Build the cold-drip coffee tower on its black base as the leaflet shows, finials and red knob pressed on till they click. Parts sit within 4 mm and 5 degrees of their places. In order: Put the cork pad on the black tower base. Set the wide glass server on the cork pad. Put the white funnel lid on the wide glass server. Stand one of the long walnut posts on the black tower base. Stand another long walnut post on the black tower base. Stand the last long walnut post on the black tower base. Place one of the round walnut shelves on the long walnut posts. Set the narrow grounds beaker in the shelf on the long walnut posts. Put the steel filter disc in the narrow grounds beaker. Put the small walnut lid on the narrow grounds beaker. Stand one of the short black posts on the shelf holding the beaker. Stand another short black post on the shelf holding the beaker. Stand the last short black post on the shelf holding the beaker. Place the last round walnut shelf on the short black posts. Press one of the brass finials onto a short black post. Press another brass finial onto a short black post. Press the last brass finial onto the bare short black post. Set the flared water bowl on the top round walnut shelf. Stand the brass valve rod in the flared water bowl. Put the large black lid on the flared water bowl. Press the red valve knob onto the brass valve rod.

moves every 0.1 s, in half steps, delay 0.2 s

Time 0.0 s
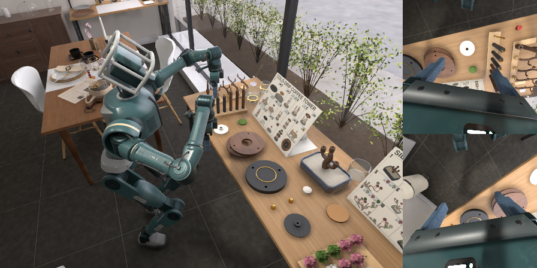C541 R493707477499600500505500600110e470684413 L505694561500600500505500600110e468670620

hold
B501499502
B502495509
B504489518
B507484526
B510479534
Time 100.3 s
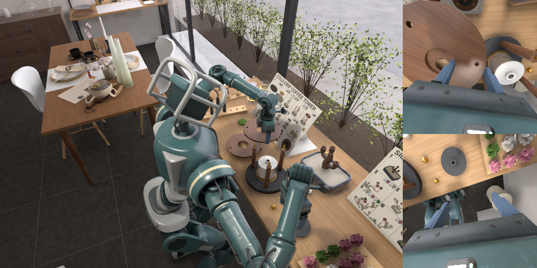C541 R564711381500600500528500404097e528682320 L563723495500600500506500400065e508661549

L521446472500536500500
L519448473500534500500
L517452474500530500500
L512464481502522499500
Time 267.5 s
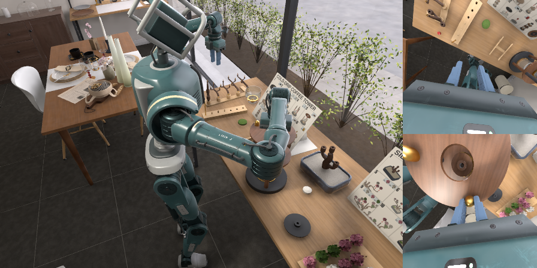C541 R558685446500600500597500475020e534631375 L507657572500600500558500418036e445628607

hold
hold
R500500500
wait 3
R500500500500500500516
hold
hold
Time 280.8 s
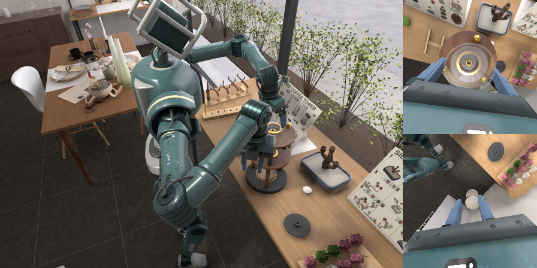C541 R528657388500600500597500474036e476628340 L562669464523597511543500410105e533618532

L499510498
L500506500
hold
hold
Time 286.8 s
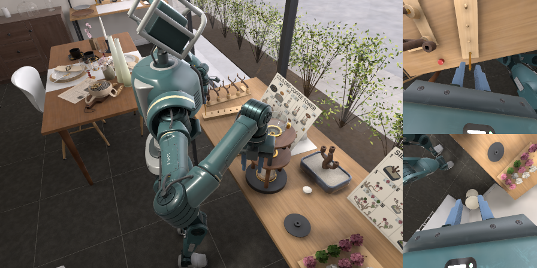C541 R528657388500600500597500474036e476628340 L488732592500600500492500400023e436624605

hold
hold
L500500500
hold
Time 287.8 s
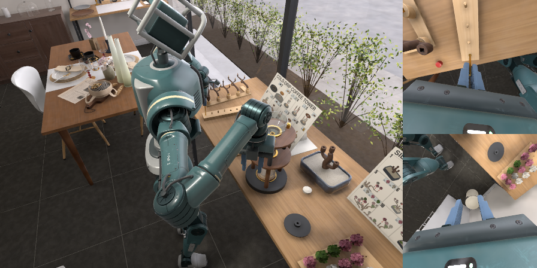C541 R528657388500600500597500474036e476628340 L488736592501600500492500400006e438625606

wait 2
L500492500
L500482500
L500464500
L502444499e463488487
L501430495501500502500e452486484
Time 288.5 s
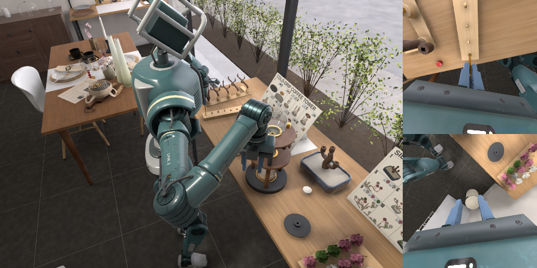C541 R528657388500600500597500474036e476628340 L488734592500600500492500400005e437625606

L506426487
L518430467
L529434446
L539440432
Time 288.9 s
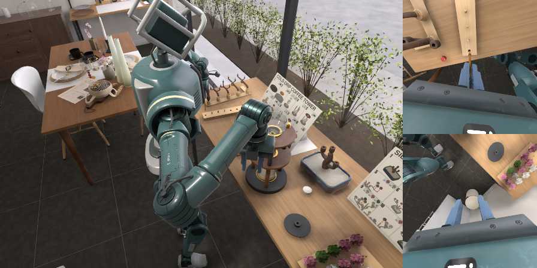C541 R528657388500600500597500474036e476628340 L489720590500600500492500400005e428621602

L543444422
L546444419
L547444420
L546444419
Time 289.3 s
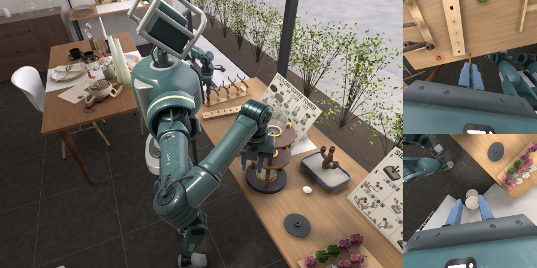C541 R528657388500600500597500474036e476628339 L497706576500600500492500400005e432623604

L544444420
L544444420499500498500
L546444419
L546446419e627506488
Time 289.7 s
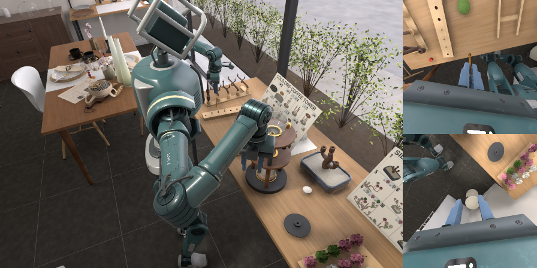C541 R528657388500600500597500474036e476628340 L507693559500600500492500400005e450629608

L547446420
L547444420
L546442419
L546442419
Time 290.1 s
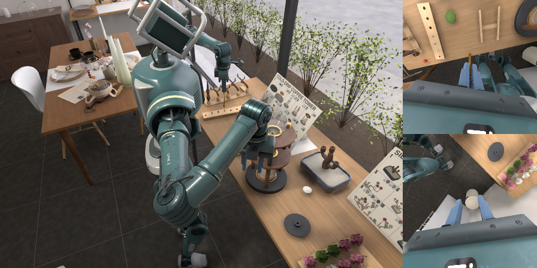C541 R528657388500600500597500474036e476628340 L517681541500600501492501400005e477631605

L544444420497500499500
L544444420
L546444419e578456428
L546444419e564438427
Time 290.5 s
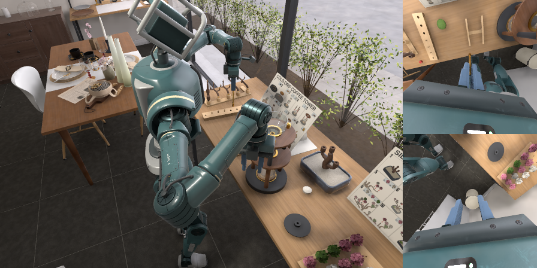C541 R528657388500600500597500474036e476628340 L527668523500600500492500400005e502627594

L544442420e554440425
L544442420e545440421
L546442419e535436420
L546444419e530446416
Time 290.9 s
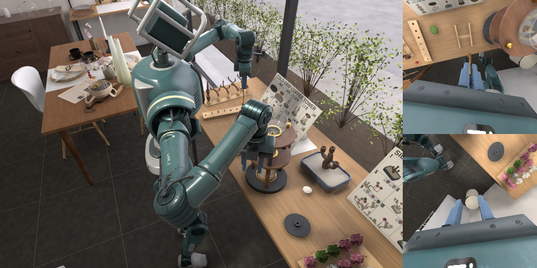C541 R528657388500600500597500474036e476628339 L536655506500600500492500400005e517616577

L546446419
L546458416498500501500e522462409
L547472413e514462407
L550486414e513476405
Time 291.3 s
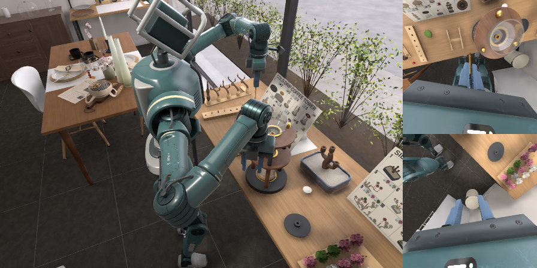C541 R528657388500600500597500474036e476628339 L547643488500600501492501400005e525605559

L546494419
L536500438
L524502461
L512502484
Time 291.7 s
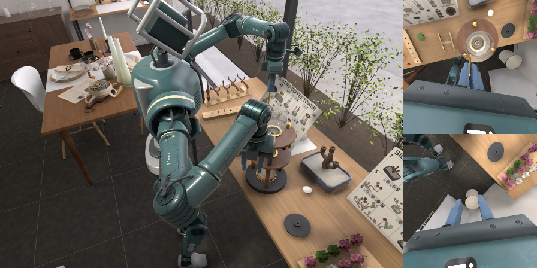C541 R528657388500600500597500474036e476628340 L557639469499600500492500400005e528599538

hold
L500500500
hold
hold
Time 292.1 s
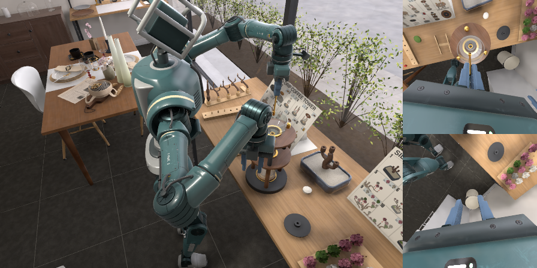C541 R528657388500600500597500474036e476628340 L560639464500600500492500400005e528599532

L500506500
L502514499
L504526500
L503536498
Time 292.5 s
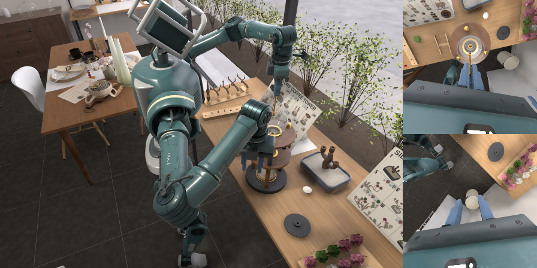C541 R528657388500600500597500474036e476628339 L560640464500600500492500400005e528600532

L503544498
L503546498
L503544498
L504544500
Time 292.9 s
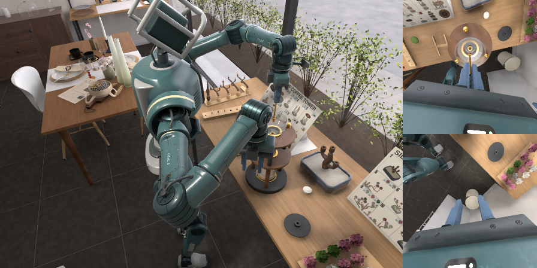C541 R528657388500600500597500474036e476628340 L561648463500600500492500400005e530603532

L503540501
L500538500
L500534500501500497500
L500530500
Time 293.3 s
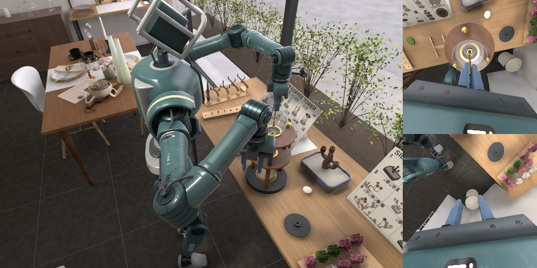C541 R528657388500600500597500474036e476628339 L561658463500600500492500400005e531608533

L500522500
L500514500
hold
hold
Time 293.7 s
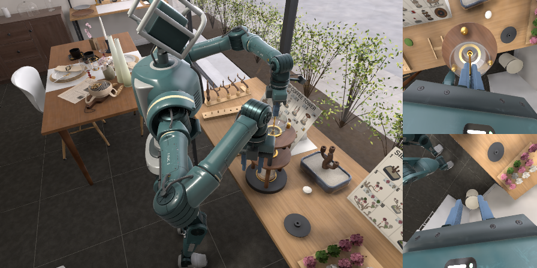C541 R528657388500600500597500474036e476628339 L561663463501600500492500400005e532611534

hold
L500502500
L500506500
L500508500
L500508500
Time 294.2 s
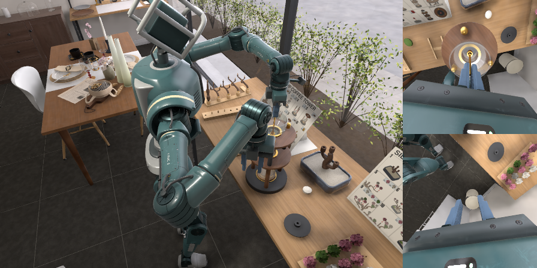C541 R528657388500600500597500474036e476628340 L561664463501600500492500400005e532611534

L500510500
L500510500
L500508500
L500508500
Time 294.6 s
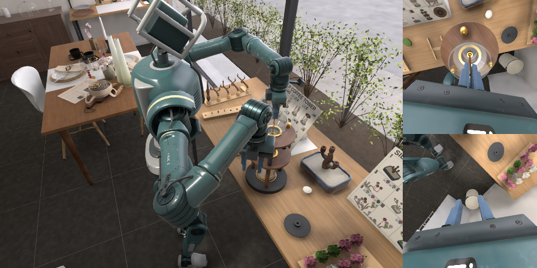C541 R528657388500600500597500474036e476628340 L561666463501600500492500400005e532612534

L500506500
hold
L500500500
hold
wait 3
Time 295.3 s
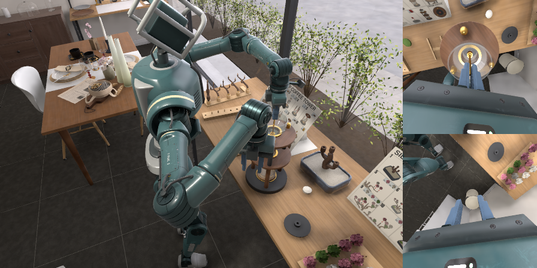C541 R528657388500600500597500474036e476628340 L561667463501600500492500400005e532613534

hold
L502500499500500500514
L502500499500500500511
hold
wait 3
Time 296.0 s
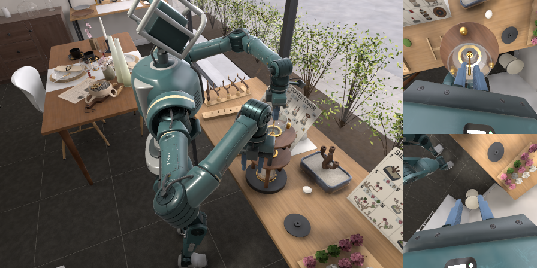C541 R528657388500600500597500474036e476628340 L561667463501600500492500400016e532613534

hold
hold
hold
R507512500500500500504 L500492500
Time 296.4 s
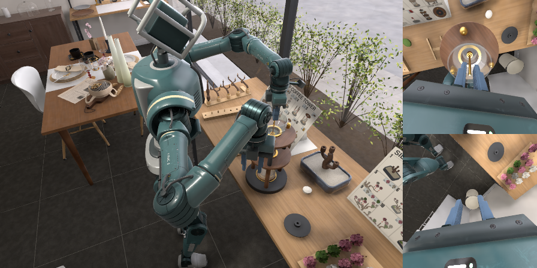C541 R528657388500600500597500474036e476628339 L561667463501600500492500400016e532613534

R515526503500502500500 L500480500
R531548505 L500460500
R542566508500504500500 L499444503
R549580509500504500500 L495440515
